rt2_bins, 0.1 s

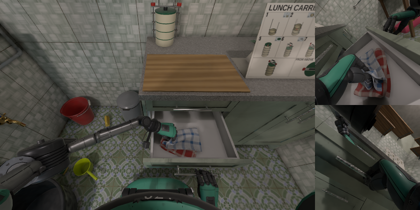R 215 -197 644, 84 0 -54, 54 0 84, 0, tips 14 45 122, 21 51 125, 4 47 123, -13 48 122, -28 59 110. L 374 -78 662, -1 -22 -97, 6 97 -22, 0, tips 15 -40 126, 16 -55 126, 6 -45 63, -10 -43 56, -22 -42 51. Base. Head 0 45. Camera 135 0 1288, 61 0 -79, 0 -100 0

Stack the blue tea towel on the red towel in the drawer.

0 128 128 128 128 128 128 255 128 128 128 128 128 128 128 128 128 128 128 128 128 128 128 130 129 128 128 125 126 255 128 128 128 128 128 128 128 128 128 128 128 128 128 128 128 128 128 128 128 128
